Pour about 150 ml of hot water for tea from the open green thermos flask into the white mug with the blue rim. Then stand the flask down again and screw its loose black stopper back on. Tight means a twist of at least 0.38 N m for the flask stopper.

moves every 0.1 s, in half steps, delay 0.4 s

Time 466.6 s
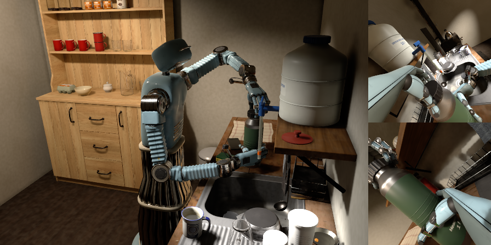C520 R576671615500500600600497500091t517536629i525643627m507643628r489643622l473649606e464680574 L578625614501600493493507600073t517456628i524366628m506365628r489371622l472369606e550574723

L503506496t500501500i500499500m500499500r500499500l500499500
L499506498500504500500t500504499i500497500m500497500r500496500l500496500
Lt499505500i500496501m500495500r500494500l500495500
Lt499507499i500494500m500494500r500488500l501492501
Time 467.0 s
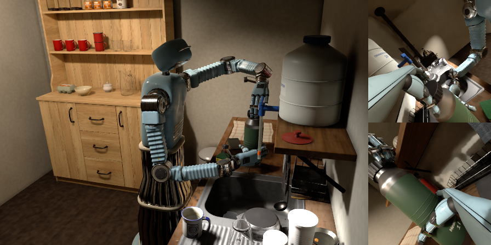C520 R576671615500499600600497500091t517536629i525643627m507643628r489643622l473649606e464680574 L579625613497600493538507592074t517455628i525365628m506365628r489371622l472369606e560585712

Lt499506499i500497499m500497499
Lt499504499
Ll499496499
Ll499496499
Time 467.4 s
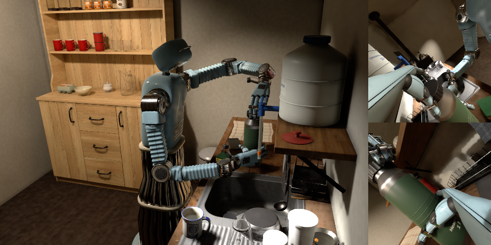C520 R576671616499499600600497501091t516536629i525643627m507643628r489643622l473649606e464680575 L579625613497600494540507591083t517461628i525361629m506361628r489366622l472364606e560586712

Lt499500500
L500500500t500498500
L500500500500492500500
L497498499504458500500e473466540
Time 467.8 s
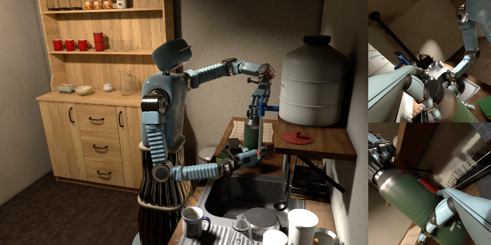C520 R576671616499500600600497501091t516536629i525643627m507643628r489643622l473649606e464680575 L579625613497600493540507591090t516466627i525359628m506359627r489358622l473357607e560586712

L494498501506426499500
L489494501504426498500
L492494497502440499500e459432525
L496496496503448501500
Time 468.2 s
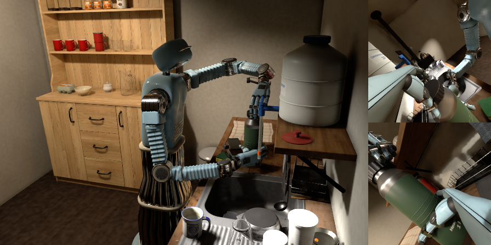C520 R576671615499500600600496501091t516536629i525643627m507643628r489643622l473649606e464680575 L579626613498600494534507594088t516463627i525359628m506359627r489358622l472355606e560586713

L495496498503450501500e468424489
L495496498503452501500
L494496496503452501500e488458479
L496498496504452500500e506490481
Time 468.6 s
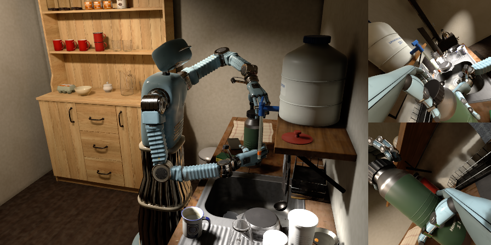C520 R576671615499500600600496501091t515536629i525643627m507643628r489644622l473649606e464680575 L578625613500600497479503598087t516463627i525359628m506359627r489358622l472355606e549569722

L498498496504446500500t501501500e522508473
L500498496502428499500
L499498494502412499500t501500500r500505500l500506500
L498496492501404497500t500496501i500502500m500501500r500503500l500503500
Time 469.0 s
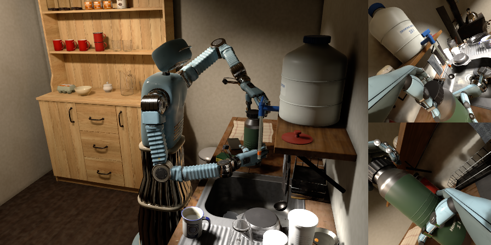C520 R576671615499500600600496501091t515536629i525643627m507643628r489644622l473649606e464680575 L577624613499600499446500584087t516463627i525359628m506359627r489358622l472355606e546559718

L499498494501402497500t499495501i500503500m500502500
L499500494502402499500t499500500i500499500m500501500e504474342
L497500495504412500500t500498500i500501500m500501500r500503500l500503500
L498498496504448498500
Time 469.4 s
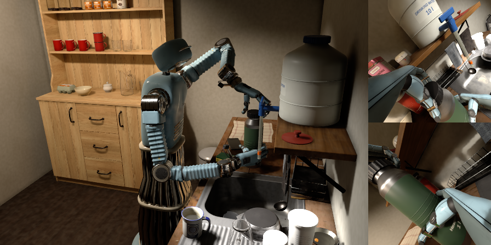C520 R576671615499500600600497501091t515536629i525643627m507643628r489644622l473649606e464680575 L577624613499600499407499537087t517463627i525359628m506359627r489361622l472359607e552556699

L498498501502482499500t500497500i500503500m500502500r500503500l500503500
Lt500496500i500503500m500503500r500503500l500503500
L500500500t500490500i500511500m500512500r500505500l500504500
Lt500497500i500502500m500501500r500502500l500502500
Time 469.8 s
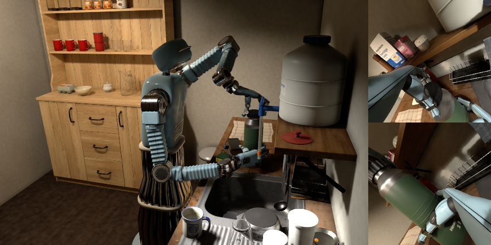C520 R576671615499500600600497501091t515536629i525643627m507643628r489644622l473649606e464680574 L577624611500600499402500479083t516460627i525361628m506360627r489363622l472361607e552552673

hold
hold
hold
Lt500497500i500503500m500504500r500503500l500503500
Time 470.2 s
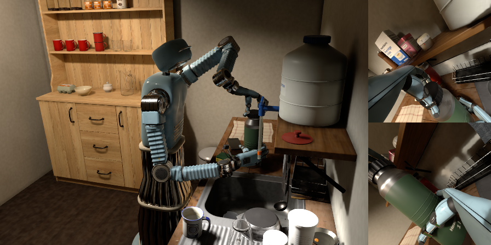C520 R576671615499500600600497501091t515536629i525643627m507643628r489644622l473649606e464680574 L576624612500600499403500478073t516455628i525366627m506365627r489367622l472365607e552552673

hold
hold
hold
Lt501496500i500504500r500501500
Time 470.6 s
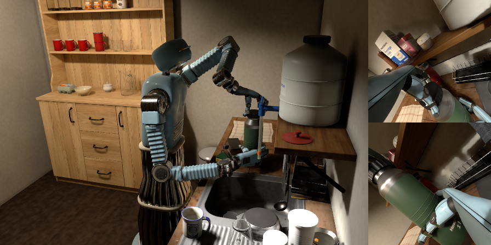C520 R576671615499500600600497501091t515536629i525643627m507643628r489643622l473649606e464680574 L576624612500600499403500478075t516456628i525365628m506363627r489367622l472365607e552552673

Rt499513501i499484502l500499501 Lm500504500
Lt501495500
Lt501495501i500505501r500501500l500501500
L502502499500510500500
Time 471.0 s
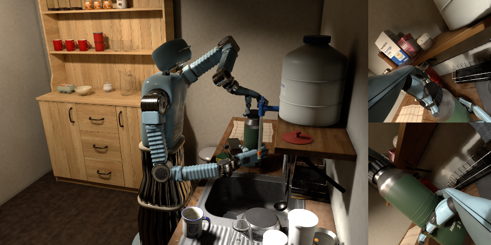C520 R576671616499500600600497501091t515536629i525643627m507643628r489643622l473649606e464680574 L576624612500600499403500478073t516455628i525365627m506364627r489370622l472368607e552552673

L501502502500544500500t500494501i499506501m500505501r500502500e502498562
L503504505500578500500
L502504508500596500500t500492500i500506500m501505500r500501500
L503504505500598500500e490538655
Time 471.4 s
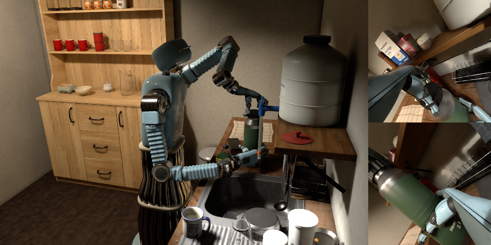C520 R576671615499500600600496501091t516535629i525643627m507643628r489643622l473649607e464680575 L576624612500600499402500479072t516454628i525366627m506364627r489370622l472368607e552552673

L503506505500598500500t500490500i500506500
L503506505500596500500e469536613
L507504505498580501500
L508504503498562501500t499489501i499508501m500506500r500502500
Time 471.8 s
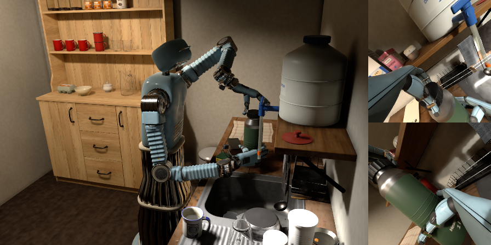C520 R576671615499500600600497501091t516535629i525643627m507643628r489643622l473649607e464680574 L576624612499600500410499544071t517455628i525367628m506366627r489371622l472369607e552557702

L507504501497554499500
L507504501497554499500e511540517
L510504502498556501500t499488500i499510501m500507500e526566512
L509504500498558501500e538584499
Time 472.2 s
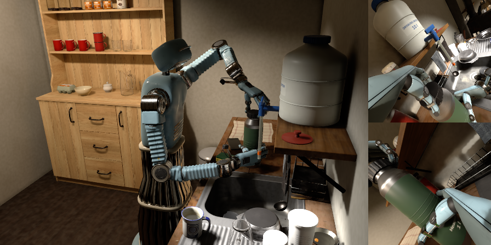C520 R576671615499500600600497500092t516535629i525643627m507643628r489643622l473649607e464680574 L576624613499600501451499587071t517454628i525367627m507365627r489371622l472369607e547562719

L508506498500564500500e546588480
L508506498500580500500t499487500i499511500r500502500e552582452
L506504499496580502500t499491500i499507500m500505500e548560436
L504504498496550502500t500498500i500502500m500501500r500501500
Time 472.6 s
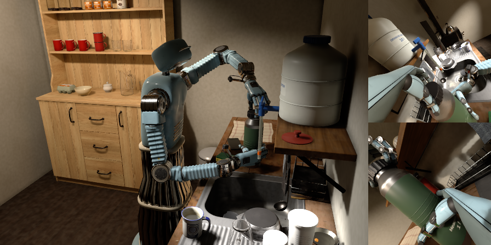C520 R576671615500500600600497500092t517535629i524643627m507643628r489643622l473649607e464680574 L577624614500600501485499599070t517453628i525367628m506365627r489371622l472369607e550570721

Rl501500500 Lt500502500i500499500m500499500r500498500l500498500
Lt500504500i500497500m500497500r500496500l500496500
Lt499508499i500493500m500493500r500490500l500491500
Lt499509499i500493500r500488500l500489500
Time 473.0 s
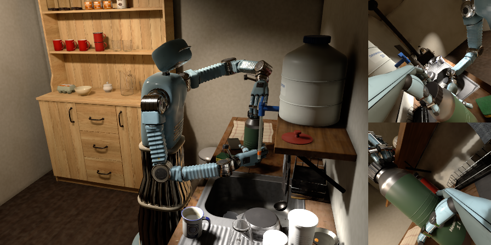C520 R576671615500500600600497500092t517535629i524643627m507643628r489643622l473649607e464680574 L578624613500600500539500592071t517453628i525366627m506365627r489371622l472369607e561586711

Lt499508499i500496500m500497500
Lt499505499
Lt500501500m500501500
Lt500499500
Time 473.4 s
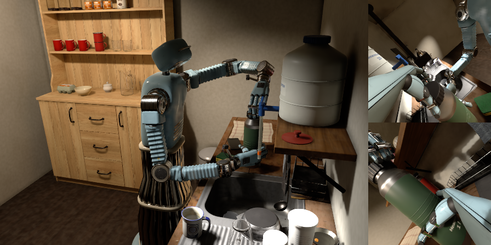C520 R575671615499500600600496501092t516535629i525643627m507643628r489643622l474649607e464680575 L578624613500600500539500592082t517459628i525361628m506359628r489364622l472361607e561586710

hold
Lt500499500
L500500500500488500500
L500500500502452499500
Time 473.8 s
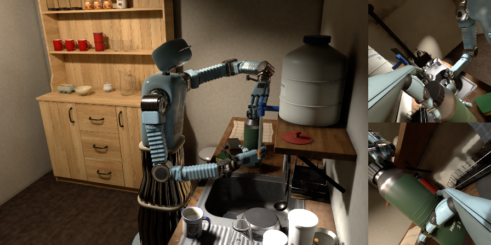C520 R576671615499500600600496501091t516535629i525643627m507643628r489643622l474649607e464680575 L578624613500600500539500592090t516465627i525358628m506358627r489358622l472355607e561587710

L496500502502422499500
L494498501499422498500e452432551
L496498500497434499500
L496498500498440501500
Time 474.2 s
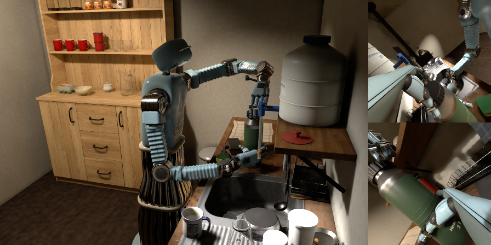C520 R576671615499500600600496501091t516535629i525643627m507643628r489643622l474649607e464680575 L578624613500600500531500595089t516464627i525358628m506358627r489358622l472355607e560586712

L495498498500440500500
L494498496500442500500
Rl499500500 L496500497499442498500e512496479
L498500496500430500500
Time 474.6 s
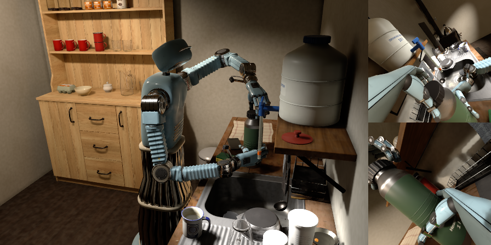C520 R576671615499500600600496501091t516535629i525643627m507643628r489643622l474650607e464680575 L578625614500600501472499596088t516464627i525358628m506358627r489358622l472355607e550571722

L500498496500414500500t500498500i500502500m500502500r500503500l500502500
L499496494501404497500t500499500i500501500m500501500l500503500
L499498494501402497500m500501500r500501500l500500499
L499498494502402499500t500498500i500502500m500501500r500504500l500504499e516468343
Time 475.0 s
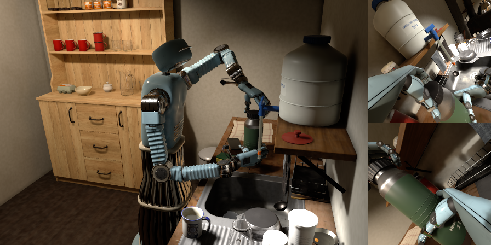C520 R576671615499500600600496501091t516535629i525643627m507643628r489643622l473650606e464680575 L577625614499600500431499572088t516464627i525358628m506359627r489358622l472355607e552568717

L497500495503404501500t500497500e498470347
L498500496504432500500t500497501i500503501m500501500r500504500l500504500e487474393
L497500499504470498500t500497501m500502500r500503500l500502500
L499500503t500497500i500502500m500502500r500503500l500502500e493488486
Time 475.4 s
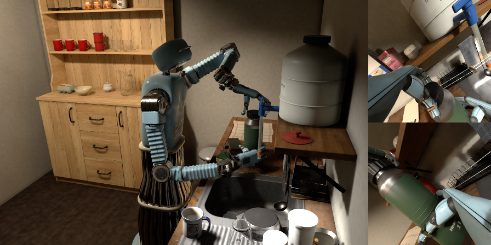C520 R576671615499500600600496501091t516535629i525643627m507643628r489643622l473650606e464680575 L577624612500600498402500518086t516463627i525360628m506360627r489360622l472357606e558563696

Li500502500m500502500
Lt500498500l500501500
Lt500497501i500502500m500502500r500502500l500502500
Lm500502500
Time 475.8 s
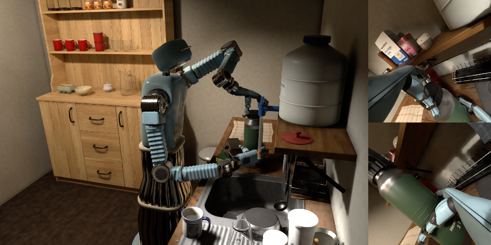C520 R576671615499500600600496501091t516535629i525643627m507643628r489643622l473650606e464680575 L576624612500600499403500477080t516459628i525363628m506361627r489365622l472363606e556558674

Lm500502500
hold
hold
hold
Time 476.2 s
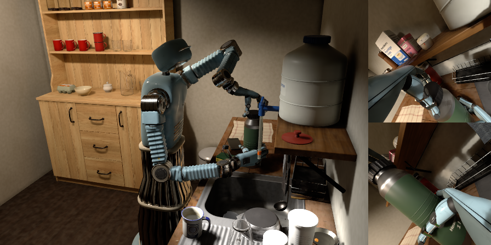C520 R576671615499500600600496501091t516535629i525643627m507643628r489643622l473650606e464680575 L576624612500600500403500478077t516458628i525365628m506363627r489368622l472365606e556557673

Le493488499
hold
L501500502501502502500
L502500504501532502500
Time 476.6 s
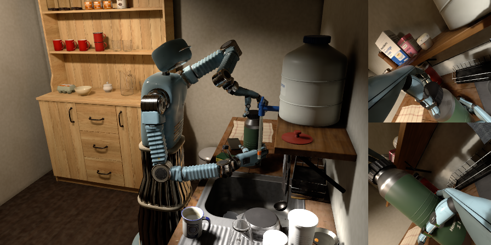C520 R576671615499500600600496501091t516535629i525643627m507643628r489643622l473650606e464680575 L576624612500600500403500478076t516457628i525365628m506364627r489368622l472366606e556557673

L502502504498574501500
L502502508498600501500t499498500i500501500
L501502511500608500500
L502504508499602498500
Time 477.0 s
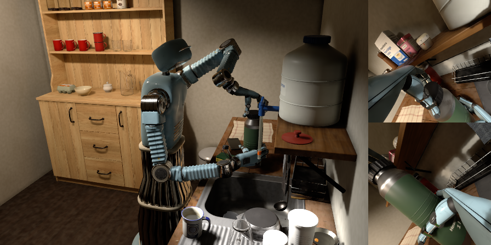C520 R576671615499500600600496501091t516535629i525643627m507643628r489643622l473650606e464680575 L576624611500600500401500487076t517457628i525365628m506365627r489368622l472366606e555556677

L504504507497590499500
L505504506498582501500
L506502504498572501500
L508502503497562499500
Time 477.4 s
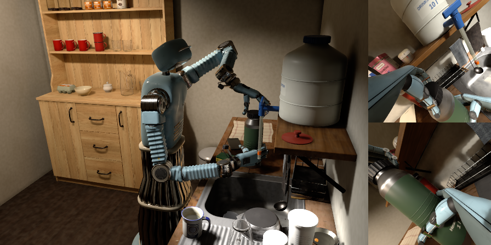C520 R576671615500500600600497500091t516535629i525643627m507643628r489643622l473650606e464680574 L576624613500600501419499558075t517457628i525366628m506365627r489368622l472366606e553564709

L508502503497558499500
L508502503497558499500e519554506
L509502500498562501500
L506502499496560502500
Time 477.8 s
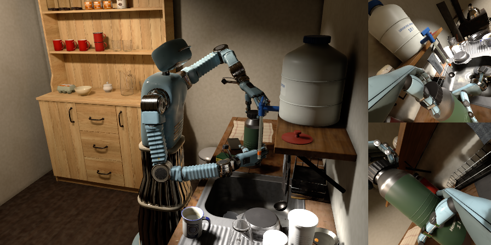C520 R576671615500500600600497500091t516535629i525643627m507643628r489643622l473650606e464680574 L576624613499600502456498590075t517457628i525366628m506364627r489368622l472366606e549568720

L504502498496554500500m500501500r500501500l500501500
L502502499497538499500
L500502500498518501500i500502500
hold
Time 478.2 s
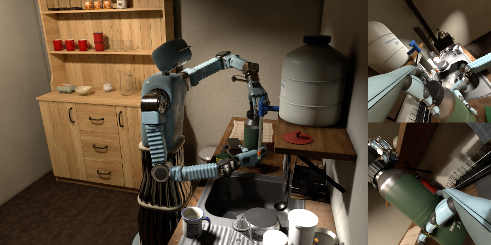C520 R576671615500500600600496500092t516535629i525643627m507643628r489643622l473650606e464680574 L578624614500600501504499600075t517457628i525365628m506365627r489368622l472366606e555580720

L499502498500502500500
Lt500498500i500503500m500501500
hold
hold
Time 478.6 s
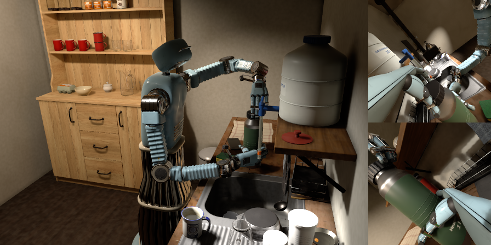C520 R576671615500500600600496500092t516535629i525643627m507643627r489643622l473650606e464680575 L578624614500600499520501598075t517456628i525365628m506365627r489369622l472367606e557584717

hold
hold
hold
hold
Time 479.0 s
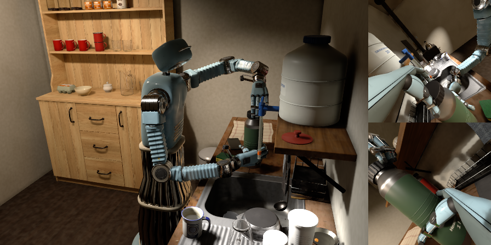C520 R576671615500500600600496500092t516535629i525643627m507643627r489643622l473650606e464680575 L578624614500600499520501598075t517457628i525365628m506365627r489369622l472367606e557584717

hold
hold
hold
hold
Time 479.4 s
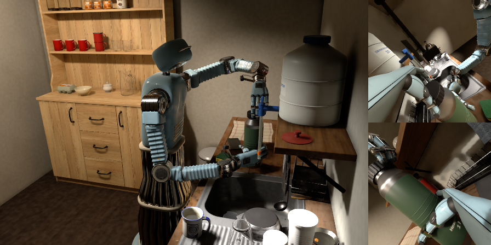C520 R576671615500500600600496500092t516535629i525643627m507643627r489643622l473650606e464680575 L578624614500600499520500598075t517457628i525365627m506365627r489369622l472367606e557584716

hold
hold
hold
hold
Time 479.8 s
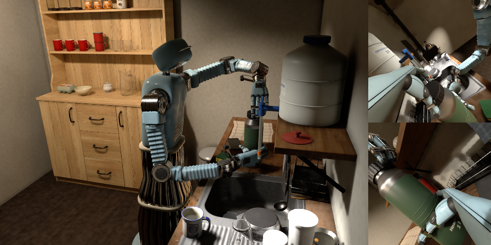C520 R576671615500500600600496500092t516535629i525643627m507643627r489643622l473650606e464680575 L578624614500600499520500598075t517457628i525365627m506365627r489369622l472367606e557584717

hold
Rt498513501r499496500l500499501
L499502498500510500500
L499502498500528500500
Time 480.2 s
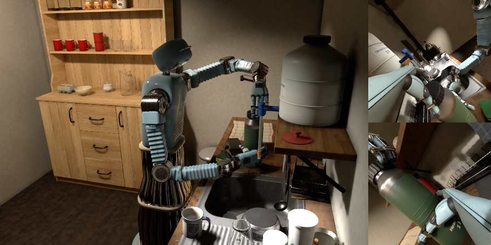C520 R576671615500500600600496500092t516535629i525643627m507643627r489643622l473650606e464680575 L578624614500600499520500598075t517457628i525365627m506365627r489369622l472367606e557584716

L499502498500530500500
L501502497500516500500
L502502499
hold
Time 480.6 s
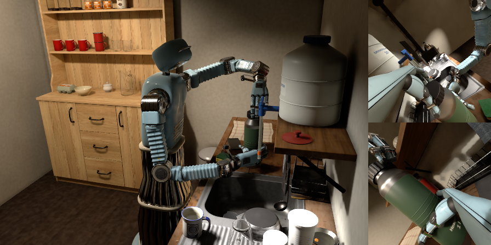C520 R576671615500500600600496500092t516534628i525643627m507643627r489643622l473650607e464680575 L578624614500600500529500596075t517456628i525365627m506365627r489369622l472367606e559586714

hold
L503504496500520500500
L503504496500534500500t498499500
L503502496499526503500
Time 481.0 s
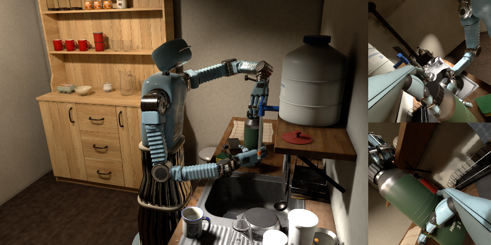C520 R576671615500500600600496500092t516534628i525643627m507643627r488643622l473650607e464680575 L578624614500600500535500594074t518456628i525366627m506365627r489369622l472367606e560587712

hold
L502504499500502500500
hold
Lt499499500i500501500
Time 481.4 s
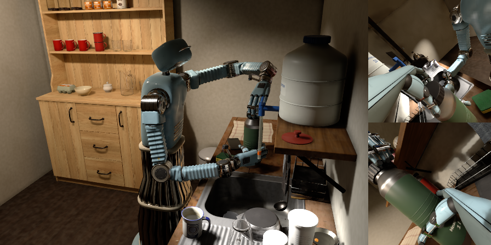C520 R576671615500500600600496500092t516534628i525643627m507643628r488643622l473650607e464680575 L578624613500600500549500587074t517456628i525366627m506366627r489369622l472367606e563589707

L502502499
Lt500501500i500499500m500499500r500499500l500499500
Lt500504500i500497500m500496500r500496500l500496500
Lt500506499i500495500m500494500r500494500l500494500
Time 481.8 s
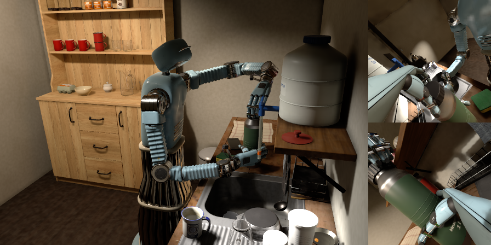C520 R575671615500500600600496500092t516534628i525643627m507643627r488643622l473650607e464680575 L578624613500600500550500587074t517456628i525366627m506366627r489369622l472367606e563589706

Lt499507499i500494500m500494500r500490500l500491500
L500500500500494500500t499506499i500496500
Re498500501 L498500501500458500500t499502500l500496500e477474552
L496500502502422499500
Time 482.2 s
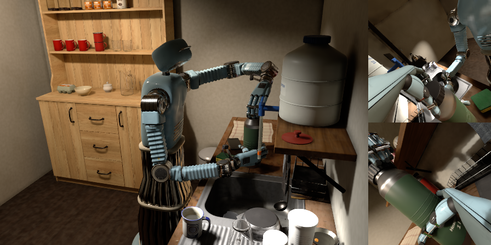C520 R576671615500500600600496500092t515534628i525643627m507643628r488643622l473650607e464680575 L578624614500600500550500587079t517459628i525364627m506363627r489367622l472364606e563589706

L495498503500416500500t500499500
L496498500497426499500e453438550
L495498498497432499500t500499500i500503500m500503500r500503500l501503500
L493496499498436501500t500497500
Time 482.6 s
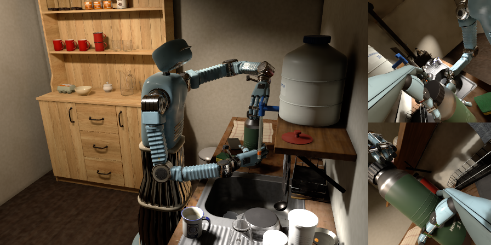C520 R576671615499500600600496501092t515534628i525643627m507643628r488643622l473650607e464680575 L578625613500600501531499595089t516465627i525359628m506359627r489358622l472356606e561587711

L495498498500440500500t500500499i500501500m501500500l500502500
L496500497500442500500t500496501i500503501m500501500
Rm500491501r501495501l501500500 L496500496500434500500t500499500i500501500e521504470
L496500496502418499500t500497501i500503500m500502500r500506500l500505500
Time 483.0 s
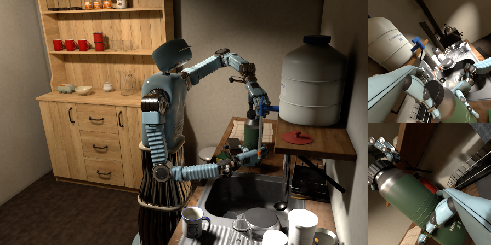C520 R576671615499500600600496501092t515534628i525643627m507643627r488643622l473650607e464680575 L577625614500600501475499597087t516464627i525360627m506360627r489359622l473357606e551574722

L500496496499424498500t500498500
L500494496498458496500t500497500i500502500m500502500r500505500l500505500
L499498498
Lt500497500i500502500m500502500r500502500l500502500
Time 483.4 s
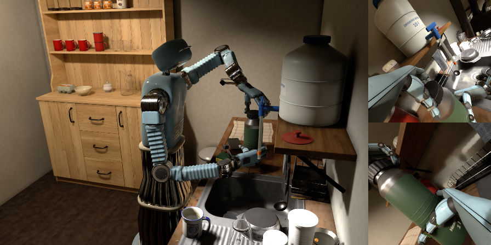C520 R576671615499500600600496501092t515534628i525643627m507643628r489643622l473650606e464680575 L576625614498600501426498568082t516461627i525363628m506362627r489362622l472360606e553568715

Lt501497501i500502500m500502500r500502500l500502500
Lt500497501i500502500m500502500r500503500
Li500502500m500502500l500502500
hold
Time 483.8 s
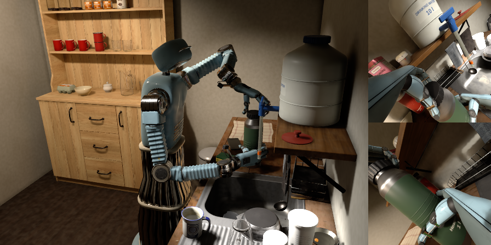C520 R576671615499500600600496501092t515534628i525643627m507643628r489643622l474650606e464680575 L576624613500600499415500553079t516459627i525365628m506363627r489367622l472365606e555567709

hold
hold
Rt499514502r500496501l499499501 L502500499
hold
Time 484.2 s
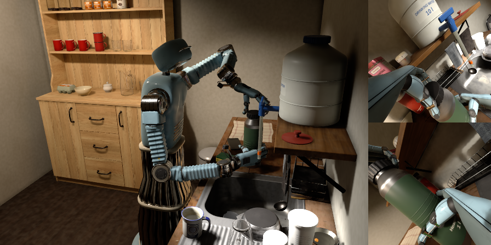C520 R576671615499500600600496501092t515534628i525643627m507643628r489643622l474650606e464680575 L576624613500600499415500553075t516458628i525366628m506365627r489370622l472367606e555567709

L502502499500518500500
L502504499501554502500
L504502503500564500500t500498500
L507500505499538498500
